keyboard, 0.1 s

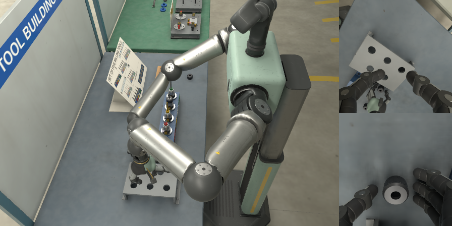R -219 1326 856, 0 100 -1, 100 0 4, 53, tips 0 -36 145, 23 35 146, 0 34 147, -23 34 146. L -144 1031 556, -1 100 0, -90 -1 -44, 32, tips 0 26 145, 23 -103 129, 0 -24 146, -23 -102 129. Base. Camera 1346, -4 75 66, 100 5 0

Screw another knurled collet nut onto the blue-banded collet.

R> s1 x1
